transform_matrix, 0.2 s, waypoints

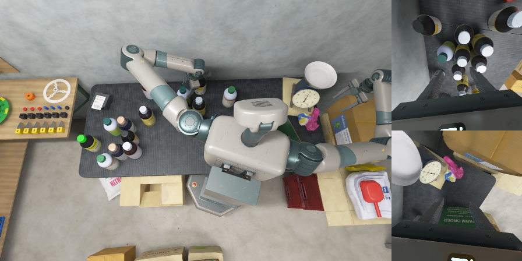R 567 -502 1157, -10 15 -98, -84 -55 0, 80. L 413 400 1094, -6 30 -95, -81 -57 -13, 82. Base. Camera -216 107 2279, 30 12 -95, 32 -95 -2
right matrix: 0.540 -0.836 -0.098 0.567 -0.823 -0.548 0.147 -0.502 -0.177 0.001 -0.984 1.157; gripper: 0.080
left matrix: 0.582 -0.812 -0.056 0.413 -0.767 -0.570 0.296 0.400 -0.272 -0.129 -0.954 1.094; gripper: 0.082
base: 0.000 0.000 0.000

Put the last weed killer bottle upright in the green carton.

right matrix: 0.540 -0.836 -0.098 0.567 -0.823 -0.548 0.147 -0.501 -0.177 0.001 -0.984 1.157
left matrix: 0.740 -0.672 -0.044 0.390 -0.618 -0.704 0.350 0.477 -0.266 -0.232 -0.936 1.085
